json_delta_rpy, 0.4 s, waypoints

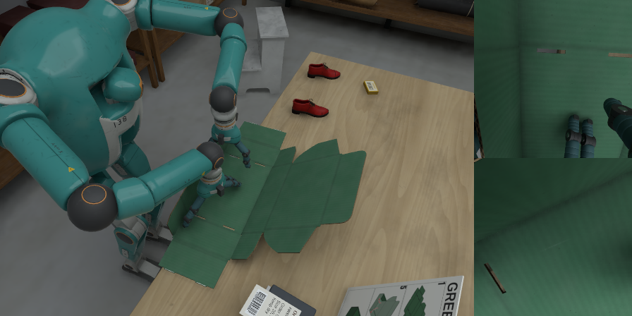R 441 -100 796, -5 3 -100, 41 91 1, 126, tips 0 -102 125, 12 102 129, -12 103 128. L 440 46 849, 4 -1 -100, 100 -5 4, 111, tips 0 64 146, 12 -64 147, -12 -64 147. Base. Camera 721 -620 1674, -23 62 -75, 94 34 -1

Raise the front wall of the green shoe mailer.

{"right": {"position": {"x": -1.3, "y": -4.3, "z": -17.0}, "rotation": {"roll": -2.4, "pitch": 1.8, "yaw": 0.5}, "thumb": {"thumb_x": 0.0, "thumb_y": 5.4, "thumb_z": 3.8}, "index": {"index_x": 0.0, "index_y": -3.9, "index_z": 3.4}, "middle": {"middle_x": 0.0, "middle_y": -8.0, "middle_z": 5.0}}, "left": {"position": {"x": -6.3, "y": 1.3, "z": -14.1}, "rotation": {"roll": 0.6, "pitch": 10.0, "yaw": 0.2}, "grip": 1.00, "thumb": {"thumb_x": 0.0, "thumb_y": 10.1, "thumb_z": -0.2}, "index": {"index_x": 0.0, "index_y": -19.6, "index_z": -3.3}, "middle": {"middle_x": 0.0, "middle_y": -18.3, "middle_z": -3.1}}, "base": {"forward": -0.1, "left": 0.0, "turn_left": 0.0}}
